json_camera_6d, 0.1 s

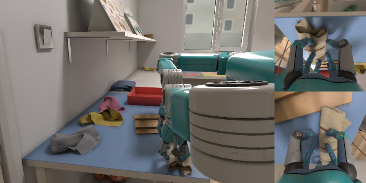R 121 161 733, -1 97 24, 57 20 -80, 43, tips 0 -28 123, 28 0 123, 0 28 123, -29 0 123. L 118 192 608, 6 83 55, -81 36 -45, 44, tips 0 28 123, 29 0 123, 0 -29 123, -28 0 123. Base. Camera 371, 0 -97 -24
{"right": {"position": [0.121, 0.161, 0.733], "rotation": [0.825, -0.129, 0.550, 0.565, 0.199, -0.801], "gripper": 0.043, "thumb": [0.000, -0.028, 0.123], "index": [0.028, 0.000, 0.123], "middle": [0.000, 0.028, 0.123], "ring": [-0.029, 0.000, 0.123]}, "left": {"position": [0.118, 0.192, 0.608], "rotation": [0.577, 0.421, -0.700, -0.814, 0.364, -0.452], "gripper": 0.044, "thumb": [0.000, 0.028, 0.123], "index": [0.029, 0.000, 0.123], "middle": [0.000, -0.029, 0.123], "ring": [-0.028, 0.000, 0.123]}, "base": [0.000, 0.000, 0.000]}

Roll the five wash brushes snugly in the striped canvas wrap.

{"right": {"position": [0.121, 0.160, 0.733], "rotation": [0.825, -0.129, 0.550, 0.565, 0.199, -0.800], "gripper": 0.043, "thumb": [0.000, -0.028, 0.124], "index": [0.028, 0.000, 0.124], "middle": [0.000, 0.028, 0.123], "ring": [-0.029, 0.000, 0.123]}, "left": {"position": [0.119, 0.190, 0.613], "rotation": [0.576, 0.423, -0.699, -0.815, 0.363, -0.452], "gripper": 0.044, "thumb": [0.000, 0.028, 0.123], "index": [0.029, 0.000, 0.123], "middle": [0.000, -0.029, 0.123], "ring": [-0.028, 0.000, 0.123]}, "base": [0.000, 0.000, 0.000]}
